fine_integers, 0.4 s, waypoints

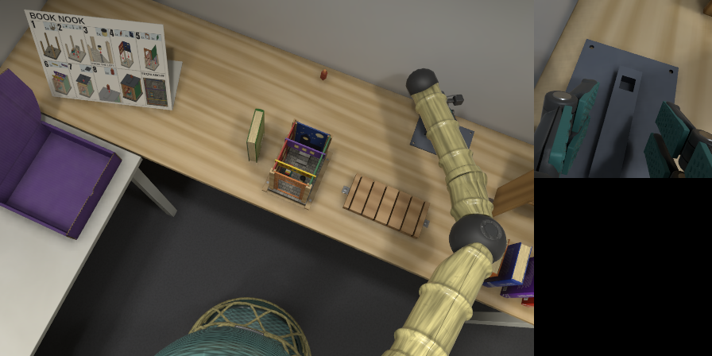R 937 -424 68, -8 -61 -79, -99 13 0, 53. Base. Camera 251 -23 1332, 28 8 -96, 27 -96 0
93718,-42393,6794,17044,-19387,5794,5251,0,0,0

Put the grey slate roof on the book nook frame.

93308,-44847,3464,17056,-19375,5826,5251,9,-1,4
